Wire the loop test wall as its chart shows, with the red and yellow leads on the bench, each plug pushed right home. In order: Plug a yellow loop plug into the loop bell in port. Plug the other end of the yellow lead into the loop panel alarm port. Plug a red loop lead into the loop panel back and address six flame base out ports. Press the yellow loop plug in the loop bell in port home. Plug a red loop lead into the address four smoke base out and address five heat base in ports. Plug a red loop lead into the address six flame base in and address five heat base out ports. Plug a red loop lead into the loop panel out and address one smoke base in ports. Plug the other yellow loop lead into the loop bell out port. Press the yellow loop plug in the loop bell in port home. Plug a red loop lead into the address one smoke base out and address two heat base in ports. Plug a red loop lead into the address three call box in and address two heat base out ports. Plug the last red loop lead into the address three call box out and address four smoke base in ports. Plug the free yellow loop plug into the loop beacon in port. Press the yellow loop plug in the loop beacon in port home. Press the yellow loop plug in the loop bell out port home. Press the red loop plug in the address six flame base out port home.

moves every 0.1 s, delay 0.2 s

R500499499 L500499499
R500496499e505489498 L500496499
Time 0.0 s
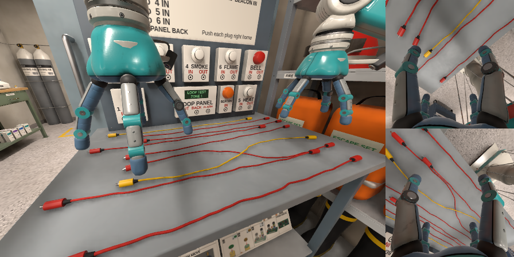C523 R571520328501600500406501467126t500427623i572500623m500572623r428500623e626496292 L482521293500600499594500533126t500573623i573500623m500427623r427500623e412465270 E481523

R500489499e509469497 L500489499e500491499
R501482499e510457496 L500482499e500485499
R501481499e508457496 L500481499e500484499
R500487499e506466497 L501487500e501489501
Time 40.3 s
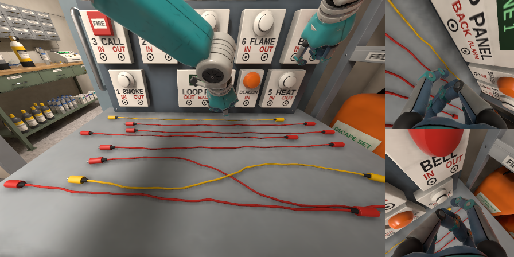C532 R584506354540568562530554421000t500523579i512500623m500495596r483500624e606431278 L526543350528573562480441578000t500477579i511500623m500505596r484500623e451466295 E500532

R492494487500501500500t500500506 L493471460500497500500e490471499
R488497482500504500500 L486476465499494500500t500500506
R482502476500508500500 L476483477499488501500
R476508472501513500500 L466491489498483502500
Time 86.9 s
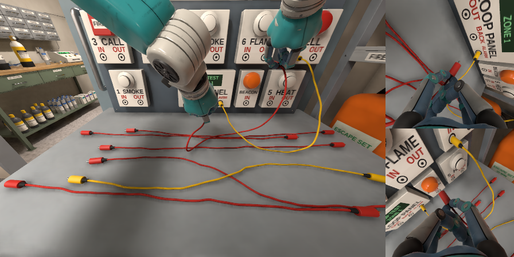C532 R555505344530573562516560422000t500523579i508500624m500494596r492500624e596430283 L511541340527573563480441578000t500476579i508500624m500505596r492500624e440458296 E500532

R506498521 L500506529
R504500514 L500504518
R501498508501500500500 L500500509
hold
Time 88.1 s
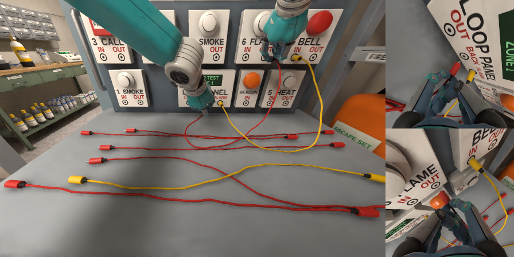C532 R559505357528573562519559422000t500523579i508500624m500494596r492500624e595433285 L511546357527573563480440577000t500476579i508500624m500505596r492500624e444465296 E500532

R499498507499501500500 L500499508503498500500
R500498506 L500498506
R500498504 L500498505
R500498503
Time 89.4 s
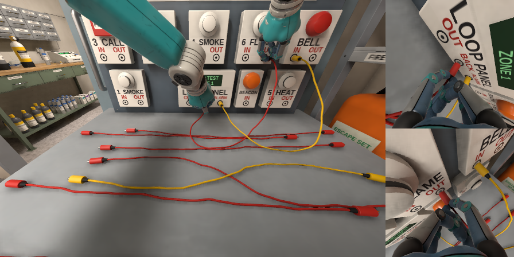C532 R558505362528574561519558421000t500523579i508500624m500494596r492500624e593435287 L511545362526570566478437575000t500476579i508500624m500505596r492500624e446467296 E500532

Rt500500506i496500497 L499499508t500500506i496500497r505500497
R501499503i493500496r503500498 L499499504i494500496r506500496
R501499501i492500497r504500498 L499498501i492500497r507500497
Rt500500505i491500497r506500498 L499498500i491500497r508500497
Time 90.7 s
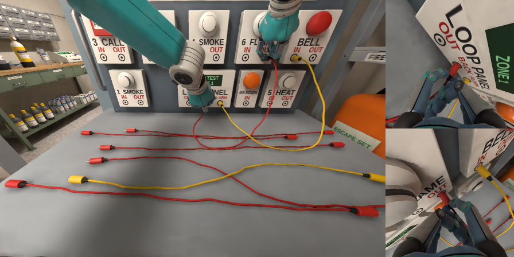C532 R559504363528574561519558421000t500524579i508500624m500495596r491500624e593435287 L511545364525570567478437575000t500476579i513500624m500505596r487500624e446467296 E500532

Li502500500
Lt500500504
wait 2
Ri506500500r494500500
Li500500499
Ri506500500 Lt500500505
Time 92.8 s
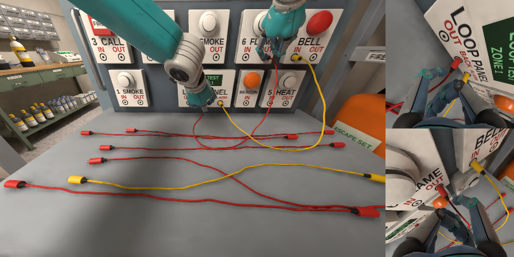C532 R557502352528574561519558421000t500524580i517500623m500495596r484500623e596430283 L510539353526570567478437575000t500476579i516500623m500506596r483500624e441460296 E500532

R521502468500500491500 L496474448499498501500t500500504e494470495
R534499487500500485500 L490478452498496504500
R541496504500500481500 L483481459498492508500
R538495519500500482500t500500505 L474486469496487512500
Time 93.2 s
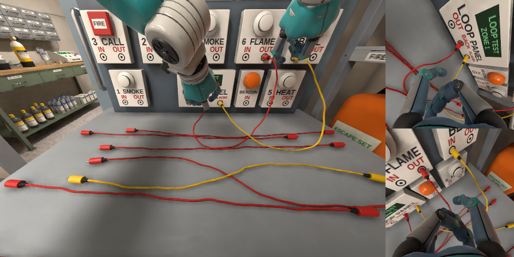C532 R564504339535570562525556421000t500523579i517500623m500495596r484500623e600427279 L508530334524571567477437575000t500476580i516500623m500505596r483500624e437448294 E500532

R531494529500500486500 L467490476495484515500
R519496532500500492500t500500506 L466494481495484515500t500500505
R508498529 L468496485495485515500
R502498521 L476497489496489512500
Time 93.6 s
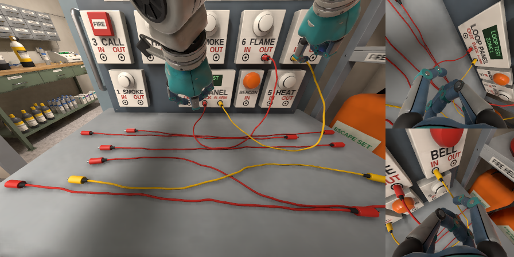C532 R579502348551560562537549421000t500524579i517500623m500494596r484500623e600429280 L496525322498576565474437573000t500476579i516500623m500505596r483500624e440439291 E500532

R500498512 L485497493497493507500t500500506
R500498505t500499504 L492498496499496503500
L497498498t500501504m500506490
hold
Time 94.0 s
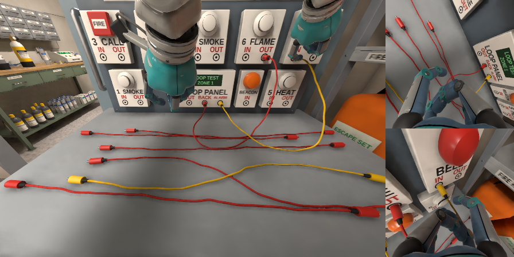C532 R580502356551560562538549421000t500524580i517500623m500495597r484500623e598431282 L486524318479578559473437573000t500476580i516500623m500505596r483500624e441437290 E500532

R500499499500500499500
Rt500500505
R500498499 Lt500500505
Rt500500506 Lm500506490
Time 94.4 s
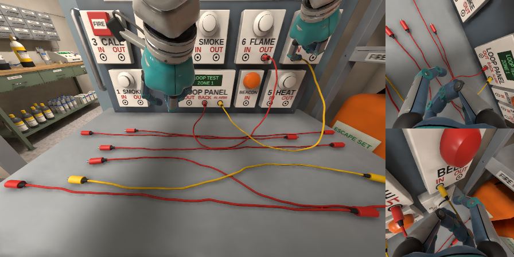C532 R580502356551559562539548421000t500523579i517500623m500494596r484500623e598431283 L486524318478577559473437572000t500477579i516500623m500505596r483500624e441437290 E500532

hold
R500499499
R501500502 Lt500500506
R503503505t500499504
R504504507 Lt500501504
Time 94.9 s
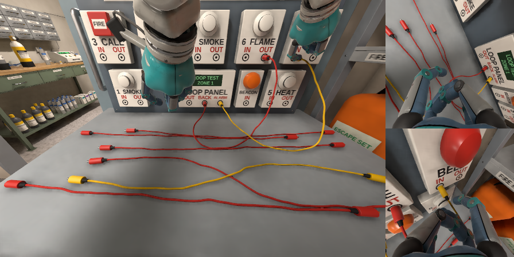C532 R580502357552559562539548421000t500524580i517500623m500495597r484500623e598431283 L486524318478577559473437572000t500476580i516500623m500505596r483500624e441437290 E500532

R504505507 Lt500501504
R503505507 Lm500506490
R502504506t500500505 Lm500506490
hold
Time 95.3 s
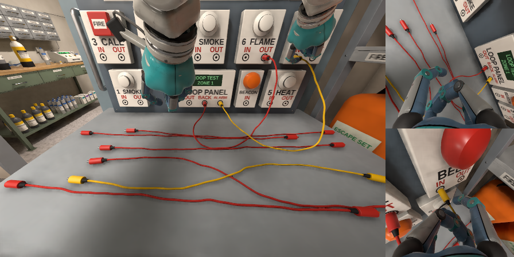C532 R582505360552559562538548421000t500523579i517500623m500494596r484500623e597434284 L486524318478577559473437572000t500477579i516500623m500505596r483500624e441437290 E500532

Rt500500506 Lt500500505
R500498499 Lm500506490
hold
Ri494500500r506500500 Lt500500506
Rt500499504
Ri494500500r506500500 Lt500500504
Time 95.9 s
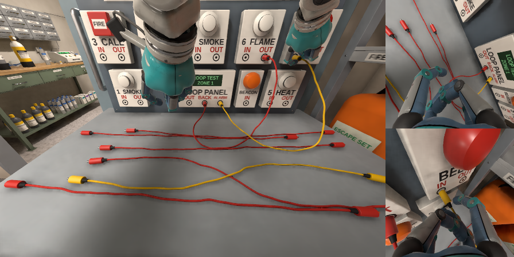C532 R582505361552559562539548421000t500524580i517500623m500495597r484500623e597434285 L486524318478577559473437572000t500476579i516500623m500505596r483500624e441437290 E500532

Ri493500500r506500500 Lm500506490
Lt500501504
Rt500500505
Rr503500499
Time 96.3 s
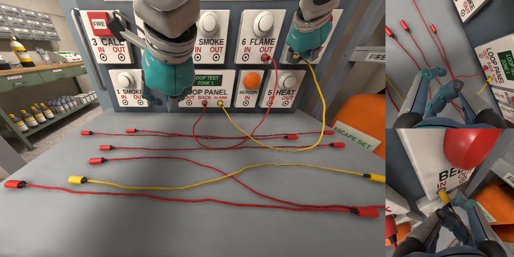C532 R582505361552559562539548421000t500523579i510500624m500495596r490500624e597434285 L486524318478577559473437572000t500476579i516500623m500505596r483500624e441437290 E500532

Rt500500506i496500498r504500498 Lt500500505m500506490
Ri495500497r506500497
Ri493500496r507500496
Ri493500495r508500495 Lt500500506
Rt500499504i492500495
Ri490500494r508500495 Lt500501504
Lt500501504
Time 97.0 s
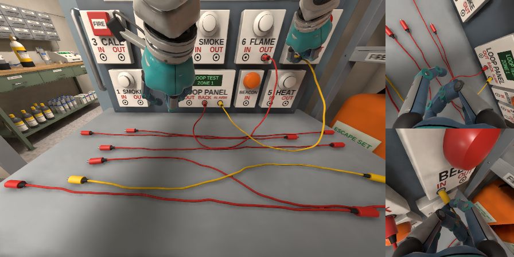C532 R582505361552559562539548421000t500524580i509500624m500495597r493500623e597434285 L486524318478577559473437572000t500476580i516500623m500505596r483500624e441437290 E500532

R501498501
R502498503
R502498505t500500505i497500499r501500500 Lt500500505
R501498508t500500506i496500499r502500501
R501498508i494500499r503500501
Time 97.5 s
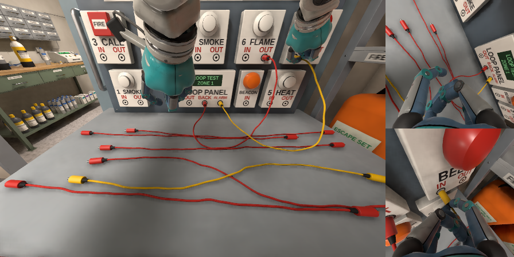C532 R583506362552560561539548421000t500523579i509500624m500494596r493500623e597435285 L486524318478577559473437572000t500477579i516500623m500505596r483500624e441437291 E500532

Ri493500498
R501498502i491500497r506500498e498497499 Lt500500506
R501499500t500500505i491500496r507500497
R501499500 Lt500501504
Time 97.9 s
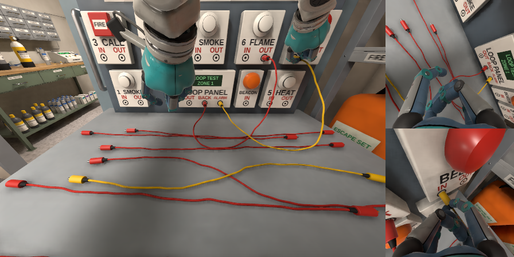C532 R583505363552560562539548421000t500524580i507500624m500495597r492500625e597434285 L486524318478577560473437572000t500476580i516500623m500505596r483500624e441437291 E500532

R501499500 Lt500501504
Lm500506490
Lm500506490
Lt500500505
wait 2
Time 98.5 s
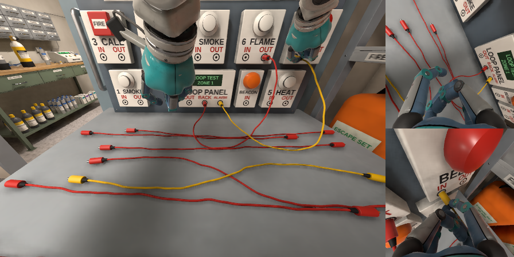C532 R583505362551559562539548421000t500524579i507500625m500495596r492500625e596434285 L486524318478577559473437572000t500476579i516500623m500505596r483500624e441437290 E500532

R500498501 Lt500500506
R500497502
R500497504
R501498505 L500499500t500501504
R501498505
hold
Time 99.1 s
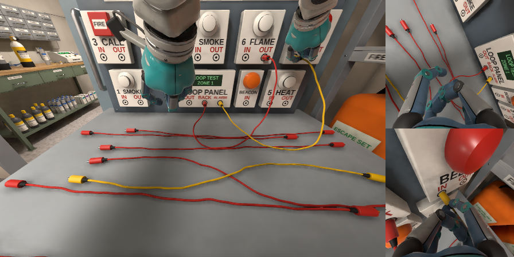C532 R582505363552560561538548421000t500524580i507500625m500495597r492500625e596434285 L486524318478577560473437572000t500476580i516500623m500505596r483500624e441437291 E500532

R501499502
R501499500 Lt500500505
R501499499
Lt500500506
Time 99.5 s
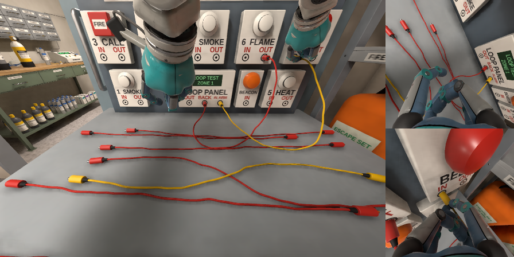C532 R582505363551560562539548421000t500524580i507500625m500495596r492500625e596434285 L486524318478577559473437572000t500476579i516500623m500505596r483500624e441437290 E500532

hold
hold
R501499502
R501499504 Lt500501504
R501499505
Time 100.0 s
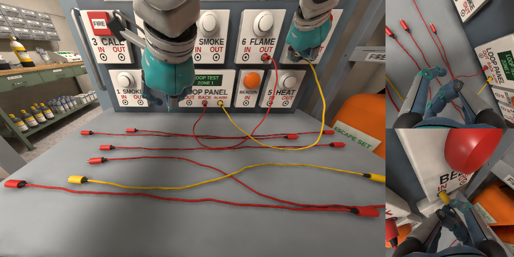C532 R583505363552559562539548421000t500524580i507500625m500495597r492500625e596434285 L486524318478577559473437572000t500476580i516500623m500505596r483500624e441437291 E500532

R501499505
R501499502
R501499500 Lt500500505
R501499499
Lt500500506
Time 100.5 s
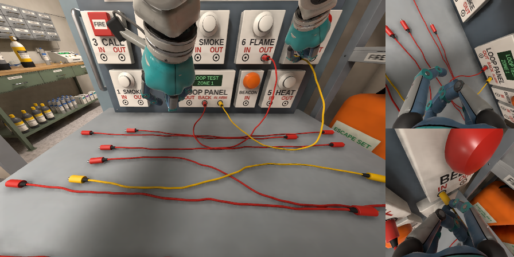C532 R582505363552560562539548421000t500524580i507500625m500495596r492500625e596434285 L486524318478577559473437572000t500476579i516500623m500505596r483500624e441437291 E500532

hold
hold
Rt500499504i506500500r494500500
Lt500501504
Ri506500500r494500500
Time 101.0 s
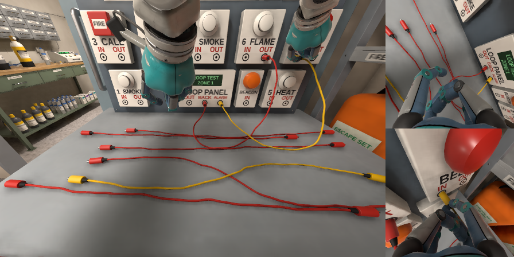C532 R582505362551559562539548421000t500524580i507500625m500495597r492500625e597434285 L486524318478577559473437572000t500476580i516500623m500505596r483500624e441437290 E500532

Ri507500501r492500501
Rt500500505i503500501r496500501
Ri502500500r498500500 Lt500500505
Rt500500506i501500499r500500499
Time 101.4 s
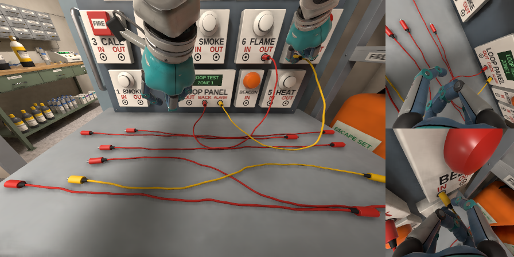C532 R583505363552559562539548421000t500523579i514500625m500495596r485500625e597434285 L486524318478577559473437572000t500476579i516500623m500505596r483500624e441437290 E500532

Ri501500499r500500498 Lt500500506
Ri502500499
hold
Rt500499505
Rt500499504 Lt500501504
R499498498
R498496495 L499499500500498501500
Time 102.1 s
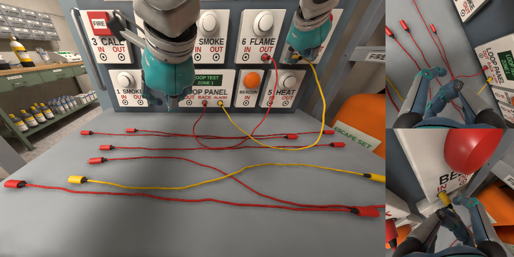C532 R583505362552559562539548421000t500524579i516500623m500495597r484500623e597434285 L486524318478577559473437572000t500476580i516500623m500505596r483500624e441437290 E500532

R497495491t500500505 L498500501500497500500
R495494482 L498501502500495500500t500500505
R494495472t500500506 L497502503500493500500
R494499460 L495503504500491500500e506505501
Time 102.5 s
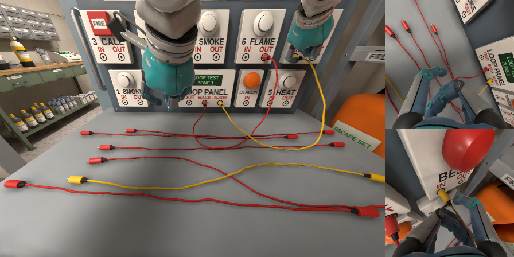C532 R581504359552559562539548421000t500524579i517500623m500495596r484500623e597432283 L485525318475577558470437571000t500476579i516500623m500505596r483500624e442438291 E500532

R496504452501501501500 L494503505500489500500e506505501
R499510451502505502500 L494503506500486500500t500500506
R502514456504510503500t500499504 L493505507500485500500
R504517466506516505500 L492506508500485500500t500501504
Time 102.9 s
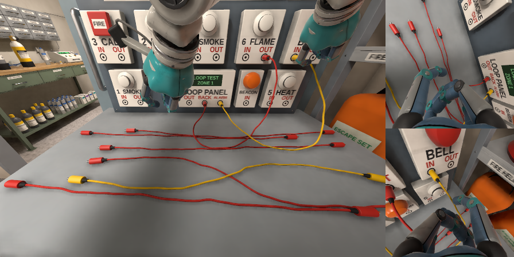C532 R580506340552559561536550421000t500524580i517500623m500495597r484500623e601429280 L483527321466577553458437565000t500476580i516500623m500505596r483500624e444440291 E500532

R505518475507520507500 L491506508500484500500
R506518481508523509500e493514511 L491505508500484500500
R506518484509525509500t500500505 L492505508500484500500
R507519485510525509500 L492505508500484500500t500500505
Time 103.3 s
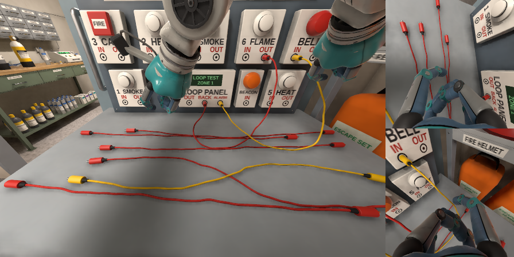C532 R582514328562559551508560421000t500523579i517500623m500495596r484500623e600433283 L479530324454578544444437554000t500476579i516500623m500505596r483500624e445445293 E500532

R507519485510525509500t500500506 L492505508500484500500
R508519484509525509500 L492505508500484500500t500500506
R508518484509525509500 L492505508500484500500
R507518485510525509500 L492506508500484500500
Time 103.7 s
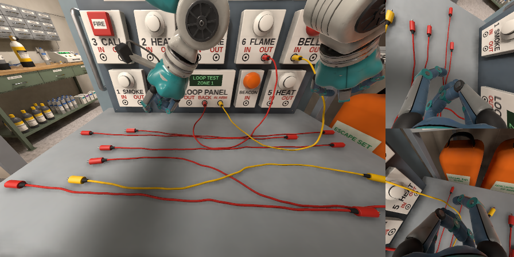C532 R585522321570562535472569434000t500524580i517500623m500495596r484500623e600441287 L475532328445578531433437539000t500476579i516500623m500505596r483500624e446451294 E500532

R507518485510525509500t500499504 L491505509501484500500
R508519485509525509500e508513500 L491505508501485500500t500501504
R509518485509525509500 L491505508500485500500e506512501
R509518485510525509500 L492506508500484500500
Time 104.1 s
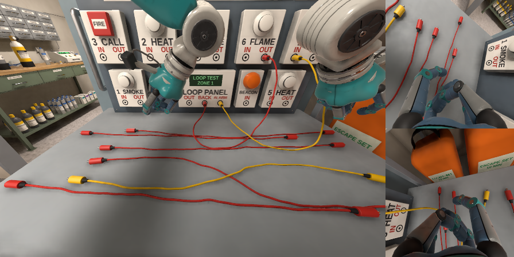C532 R589531315571568517442571460000t500524579i517500623m500495596r484500623e603448287 L472535331439577518426437522000t500476580i516500623m500505596r483500624e447457295 E500532

R508518487509524509500t500500505 L492506509500485500500
R509517496508520507500 L491508508500487500500t500500505
R509515507506515506500t500500506 L490509509501489500500
R509513520504510504500 L490511509500491500500
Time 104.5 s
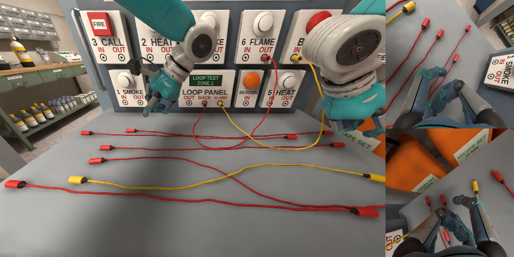C532 R592539310566575502425566492000t500524579i517500623m500495596r484500623e608453286 L468539335437577504423437506000t500476579i516500623m500505596r483500624e449463295 E500532

R510512531502505502500 L490512509500493500500
R510511538 L490512508500495500500t500500506
R510510541t500499504 L491512507500497500500
R510509539 L493511506t500501504
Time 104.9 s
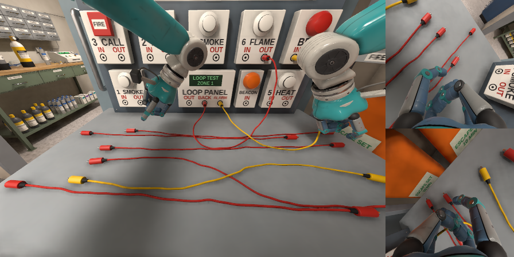C532 R596545322563578498422563502000t500524580i517500623m500495597r484500623e607459288 L464544339437577497423437497000t500476580i516500623m500505596r483500624e450471295 E500532

R509507534 L495509505501500500500
R506505524 L496506503
R503503516t500500505 L497504502
R502501507 Lt500500505
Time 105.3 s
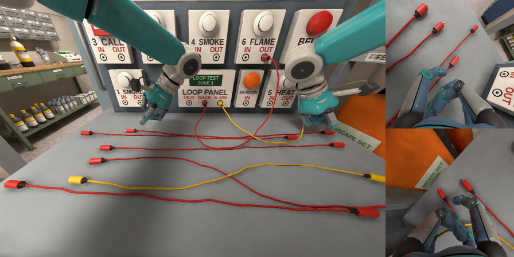C532 R600549337563578498422563502000t500523579i517500623m500495596r484500623e602465291 L461549341437577497423437496000t500476579i516500623m500505596r483500624e451475294 E500532

R501499502t500500506
hold
hold
Lt500500506
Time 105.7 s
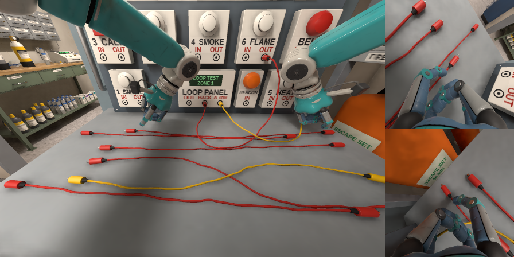C532 R601550339563578499422563502000t500524580i517500623m500495596r484500623e601467291 L461550341437577497423437496000t500476579i516500623m500505596r483500624e451476294 E500532

R500498499t500499504
Lt500501504
hold
R501499499 L499499499
R505504499t500500505e499502501 L494504498500501500500
R509510499e499505501 L489510497500503500500t500500505
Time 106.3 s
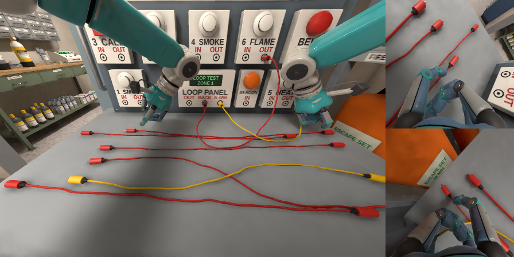C532 R601550339563578499422563502000t500523579i517500623m500495596r484500623e601467291 L461550341437577497423437496000t500476579i516500623m500505596r483500624e451476294 E500532

R512514499t500500506 L486514497500503500500
R513515499500499500500 L485515498500502500500
R511512499 L488512499
R507507499 L492508499t500500506
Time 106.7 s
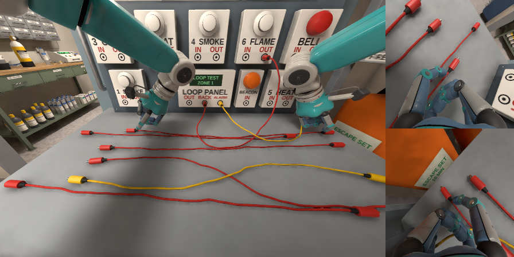C532 R605555339563578499422563501000t500524580i517500623m500495596r484500623e602469291 L456555341437577499423437499000t500476579i516500623m500505596r483500624e446477295 E500532

R503503499t500499504
R502500499 L499500499t500501504
Lt500501504
hold
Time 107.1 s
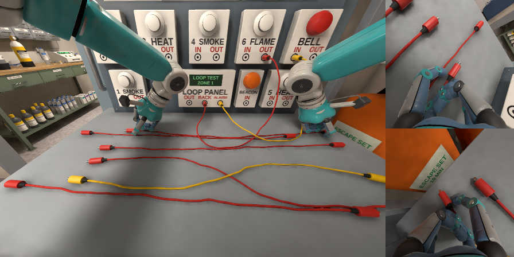C532 R607558339563577499423563501000t500524579i517500623m500495597r484500623e602471291 L453558341437577499423437499000t500476580i516500623m500505596r483500624e445479295 E500532

Rt500500505
Lt500500505
Rt500500506
hold
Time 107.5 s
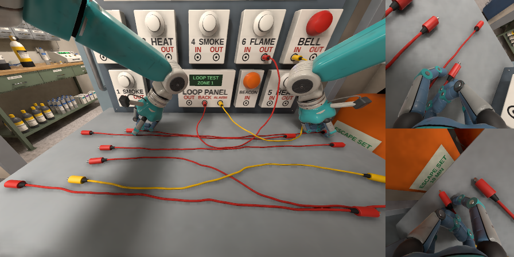C532 R607558339563577499423563501000t500524579i517500623m500495596r484500623e602471291 L453558341437577499423437499000t500476579i516500623m500505596r483500624e445479295 E500532

Li494500500r506500500
Lt500500506
Rt500499504 Li494500500r506500500
Lt500501504i494500500r507500499
Li495500500m500506490
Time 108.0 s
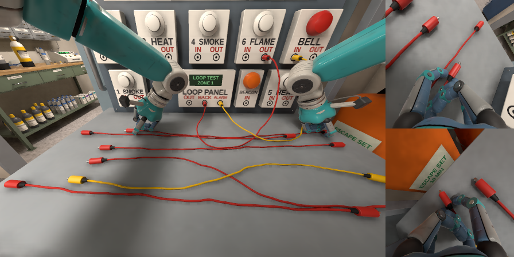C532 R607558339563577500423563501000t500524580i517500623m500495597r484500623e602471291 L453558341437577499423437499000t500476580i512500623m500505596r488500624e445479295 E500532

hold
Rt500500505 Li494500499r504500499
Lt500500505i492500498r506500498
Rt500500506 Li491500497m500506490r508500497
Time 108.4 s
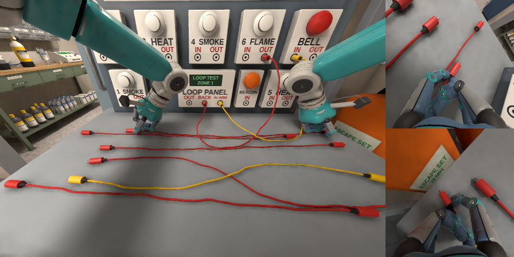C532 R607558339563577500423563501000t500523579i517500623m500495596r484500623e602471291 L453558341437577499423437499000t500476579i509500624m500505596r491500624e445479295 E500532

Lt500500506i490500496r509500496
Li489500494r510500495
Li491500495
Rt500499504
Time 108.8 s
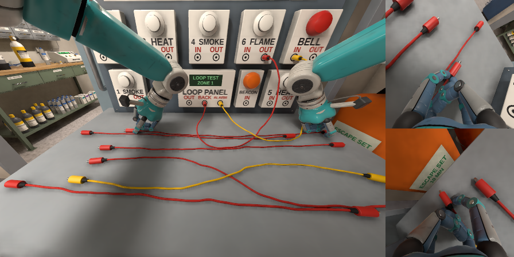C532 R607558339563577500423563501000t500524580i517500623m500495596r484500623e602471291 L453558341437577499423437499000t500476579i508500625m500505596r492500624e445479295 E500532

Ri497500500r503500500
Ri494500500r506500500
Ri494500500r506500500
Rt500500505i494500500r506500500
Ri494500499r506500499
